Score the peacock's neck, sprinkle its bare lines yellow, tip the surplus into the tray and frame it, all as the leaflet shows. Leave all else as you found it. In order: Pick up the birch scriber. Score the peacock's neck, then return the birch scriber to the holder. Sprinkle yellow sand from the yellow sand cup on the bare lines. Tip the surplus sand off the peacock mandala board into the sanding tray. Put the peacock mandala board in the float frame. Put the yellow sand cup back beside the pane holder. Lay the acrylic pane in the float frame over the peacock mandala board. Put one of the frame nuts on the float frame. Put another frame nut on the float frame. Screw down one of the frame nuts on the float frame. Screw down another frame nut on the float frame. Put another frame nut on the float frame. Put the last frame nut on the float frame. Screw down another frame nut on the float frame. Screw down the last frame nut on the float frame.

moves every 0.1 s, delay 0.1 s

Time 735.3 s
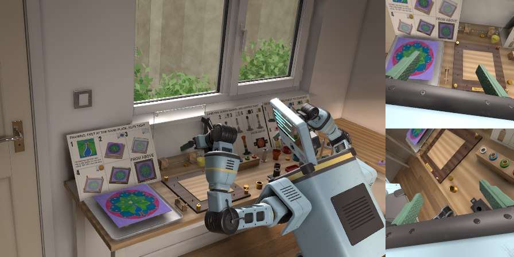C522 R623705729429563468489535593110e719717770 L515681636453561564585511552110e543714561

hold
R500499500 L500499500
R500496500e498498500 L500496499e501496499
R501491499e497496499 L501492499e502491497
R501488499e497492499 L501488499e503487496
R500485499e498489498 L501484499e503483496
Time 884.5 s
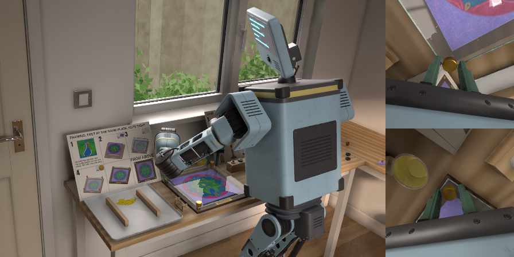C522 R546753741500600500600500509034e622685742 L487752702500600501507501400034e494697625

R500500499500444500500 L500500500500443500500e512512502
R500500500500444500500 L500500500500443500500
R500500500501444500500 L500500500500444500500
R500500500501448500500 L501501500500449500500
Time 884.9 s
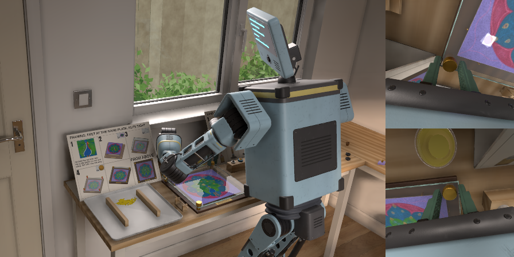C522 R546753741500600500561500580034e621681744 L487752702500600501579500439034e501703626

R500500500500466500500 L500500500500467501500
L500500500500488501500
hold
hold
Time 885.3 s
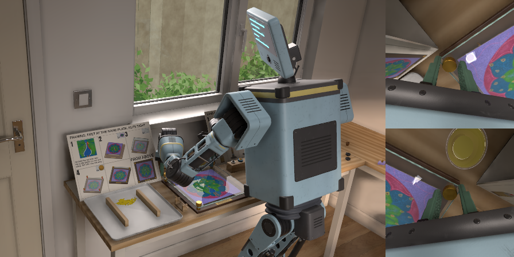C522 R546753741499600500524500597034e621680745 L487752702499600501597501474034e504705627

R500500500500523500466 L500500500500523500466
R500500500500546500500 L500500500500546500500e483487497
R500500499500555500500 L499500500499555500500
R500500499500556500500 L500500500500555499500
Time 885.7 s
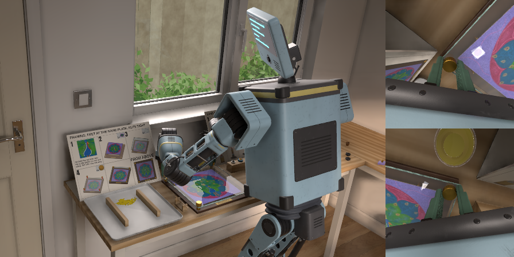C522 R546753741500600500555500584025e621682744 L487752702499600501583501444025e500702626

R500500500499556500500e501507495 L500500500500555499500
R500500500499556500500 L500500500500556500500
R500500500500556501500 L500500500500555500500
R501500500500556501500 L500500500499555500500
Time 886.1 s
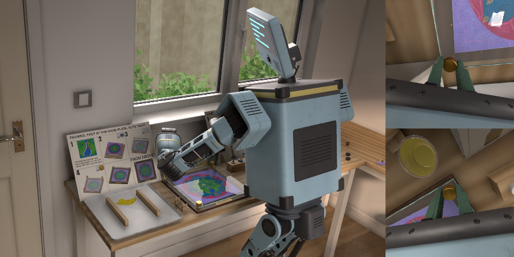C522 R545753741500600500600500506025e621687741 L487752702500600501505501400024e493696625

R501500500500556501500 L500500500500556500500e487485501
R501500500499556501500 L500500500500556500500
R501501500499556501500 L499500500499555500500
R501501500500556500500 L499500500499555500500
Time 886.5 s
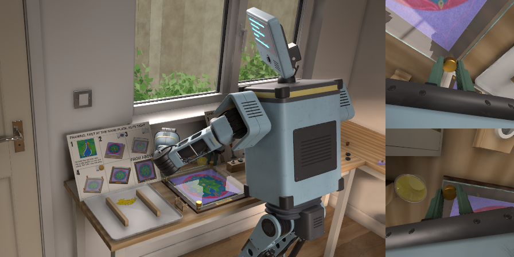C522 R545753741500600500572500430025e622691737 L487752702500600501430500428024e488690625

R501501500500556500500e500509492 L499500500500555500500
R502501500500555500500 L499500500500555500500
R502501500500556500500 L499500500500556500500
R502501500500556500500 L499500500500556500500
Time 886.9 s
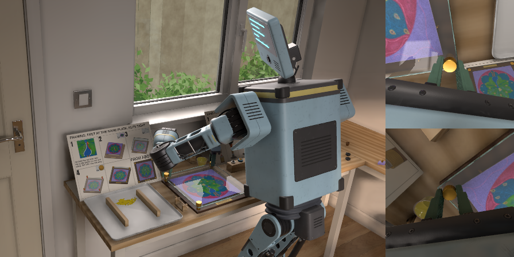C522 R545753741500600501497501400025e622696732 L487752702500600500400500503024e485686625

R502501500499556500500 L499500500500555500500
R502501499499555500500 L499500500500555500500e494488503
R502501499499556500500 L499500500500556500500
R502501499499556500500 L499500500500556500500
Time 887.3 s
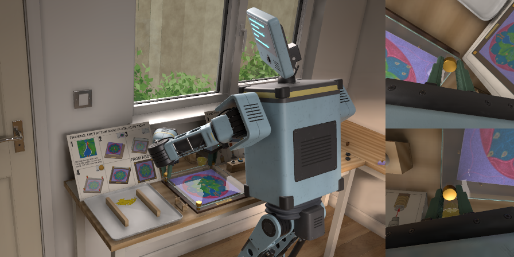C522 R545753741500600501425500434025e621700726 L487752702500600501434499575024e483681626

R502501499499556500500 L499500500500555500500
R502501499499556500500e497509485 L499500500500555500500
R502501499499556500500 L499500500500555500500
R502501499499556500500 L499500500500556500500
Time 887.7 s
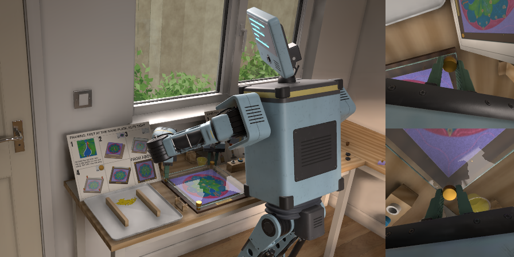C522 R545753741500600501401500512025e619703719 L487752702500600501510499599024e481679627

R502501499500556500500 L499500500500556500500
R502501499500556500500 L499500500499555500500e496490504
R502501499500556500500 L499500500499555500500
R502501499500552500500e495504484 L499500500500552500500
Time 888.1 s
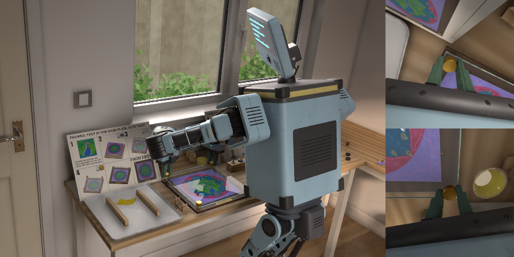C522 R545753741500600500442500581025e615706711 L487752702500600500580500560024e480675628

R502501499500533500500 L499500500500533500500
hold
hold
hold
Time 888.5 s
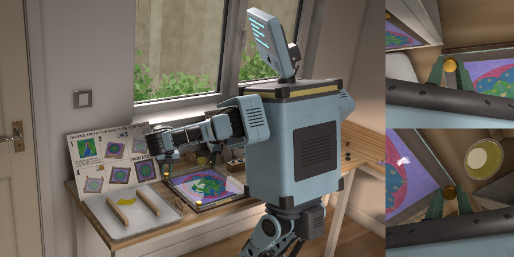C522 R545753741500600500478500598025e615706708 L487752702500600500597500524024e479674629

R501501500500476500510 L499500500500477501510
R501501500500453500509 L499500500500453501500
R501501500500443500500 L501500500500444500500
R500499500500443500500 L500500501500444500500
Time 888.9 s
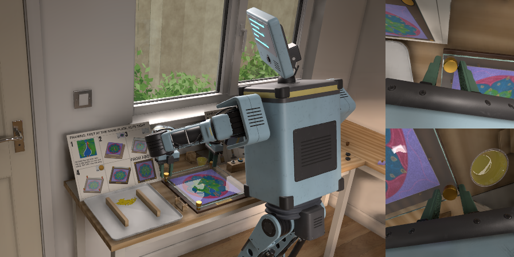C522 R546753741500600500439500579034e617706713 L487752702499600500578500563034e480676628

R499500500500444500500e508493521 L500500500500444500500
R499500500500444500500 L501500500500444500500
R500500501500444500500 L501500500500444500500e503505498
R500500500500444500500 L501501500500444500500
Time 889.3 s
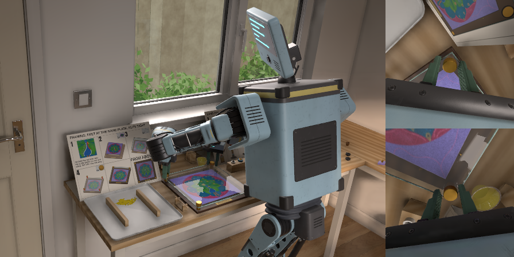C522 R546753741500600501400500507034e620702721 L487752702500600500506500600034e482679627

R500500500500445500500 L500500500500444501500
R500500500500444500500 L500501500500444501500
R500499500500444500500 L500500500500444500500
R500499500500444500500 L500500500500444500500
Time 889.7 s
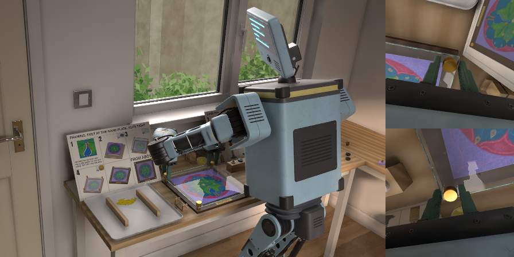C522 R546753741500600501428500431034e622699728 L487752702499600500430499571034e484683626

R499500500500444499500 L500500500500444500500
R500501500500444499500e501487516 L500500500500444500500e504508498
R500500500500444500500 L500500500500444500500
R500500500500444500500 L500500500500444501500
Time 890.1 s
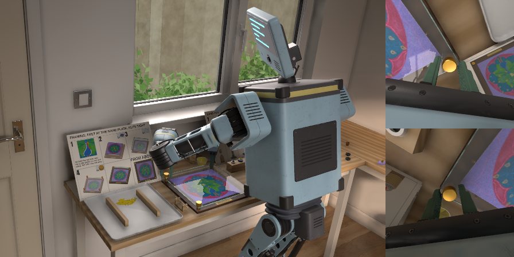C522 R546753741500600501502501400034e622694734 L487752702500600500400500497034e486687625

R499499500500443500500 L500500500500443501500
R500500500500444499500 L500501500500444500500
R500500500500444499500 L500501499500444500500
R500500500500444500500 L501500500500444500500e508509499
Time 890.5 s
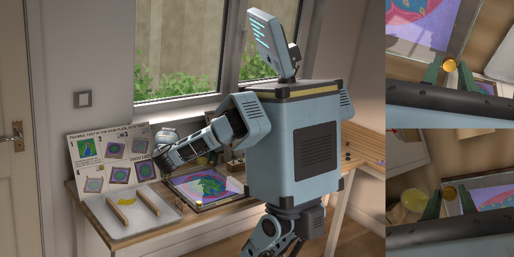C522 R546753741500600500575500434034e622690738 L487752702500600500436500423034e490692625

R500500500500444500500 L501500500500444500500
R500499500500444500500 L500500500500444500500
R500500500500443500500 L500501500500444501500
R500500500500443500500 L500500500500443501500
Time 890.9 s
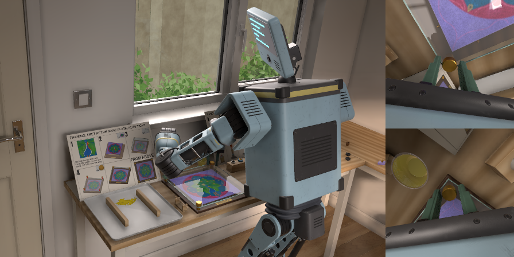C522 R546753741500600500599500512034e621685741 L487752702500600500514500401034e494697625

R500500500500444500500 L501500500500444500500
R500500500500444500500 L500500500500444500500e513512502
R500500500500444500500 L500501500500444501500
R500500499500448500500 L500501500500448501500
